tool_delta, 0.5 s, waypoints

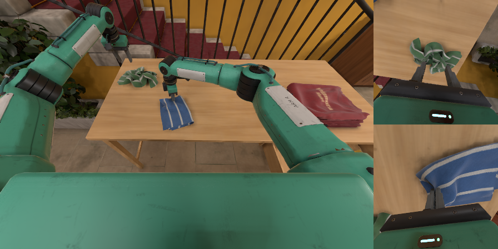R -82 549 534, 0 100 -1, 23 -1 -97, 2. L -343 393 677, 0 98 21, -100 0 0, 50. Base. Head 0 57. Camera 1416, 0 84 54, 100 0 0

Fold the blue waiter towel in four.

R501491525500500499510 L500500500 B500500500 E500500
